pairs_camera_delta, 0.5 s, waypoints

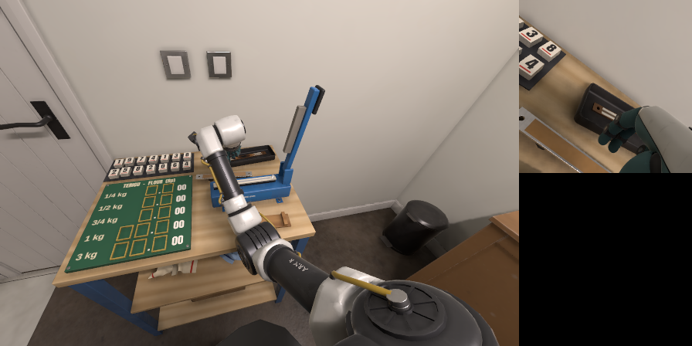R -123 -29 723, -5 77 63, -19 -63 75, 55, tips 15 12 125, 24 81 125, 6 81 125, -10 40 66, -22 39 60. Base. Head -35 37. Camera 555, 6 -74 -67

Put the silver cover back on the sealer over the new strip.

position x=-23 y=+15 z=+36 rotation rx=+2.2 ry=+0.6 rz=+1.3 grip=-1 thumb thumb_x=+0 thumb_y=-1 thumb_z=+0 ring ring_x=+0 ring_y=+0 ring_z=+0 little little_x=+0 little_y=+1 little_z=+0 | base forward=+0 left=+0 turn_left=+0.0
